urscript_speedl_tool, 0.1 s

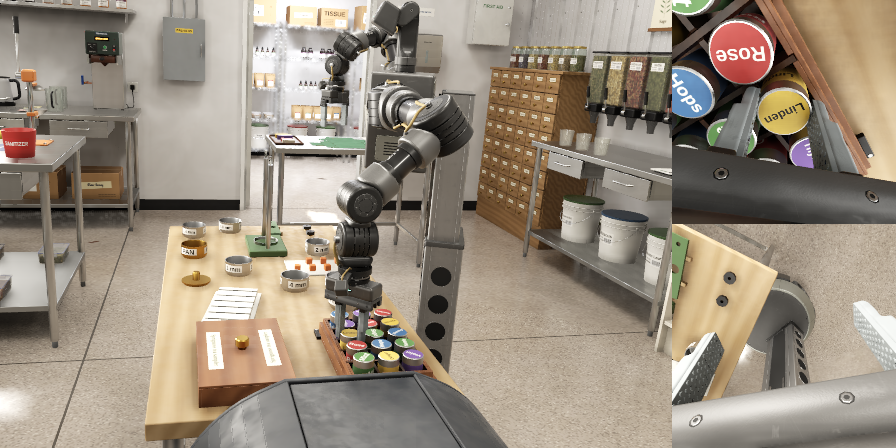R 6 242 2309, 0 100 0, 62 0 78, 110. L 63 560 1181, 0 100 0, -84 0 54, 40. Base. Camera 625, 2 26 96, 100 -6 0

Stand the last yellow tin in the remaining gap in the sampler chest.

speedl(in_tool([0.000, 0.000, 0.000, 0.00, 0.00, 0.00]), a=5) # right
rq_move(0) # right
speedl(in_tool([0.000, 0.000, 0.000, 0.00, 0.00, 0.00]), a=5) # left
rq_move(179) # left
set_base([0.000, 0.000, 0.00])
